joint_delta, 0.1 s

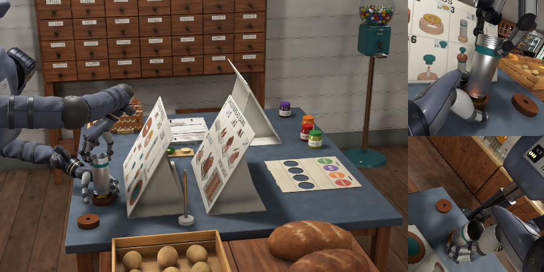R joints 84 -16 -97 66 112 -110 -132, 369 109 973, 2 -2 -100, -79 -62 0, 45, tips 16 16 124, 23 77 125, 6 75 125, -10 43 56, -22 41 51. L joints -37 9 -7 122 45 -18 11, 366 104 843, 40 -71 -58, -92 -33 -23, 77, tips 16 0 124, 21 -92 125, 4 -92 125, -12 -93 122, -27 -93 107. Torso joints 742. Camera 958 -1598 1731, -13 92 -36, 99 14 -1

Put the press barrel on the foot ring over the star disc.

R492494493492492503499485t503537489i498480495m500484494r500500500l501499501 L500498499499499504498486t499492500i500504500m500501500r500506500l500507502
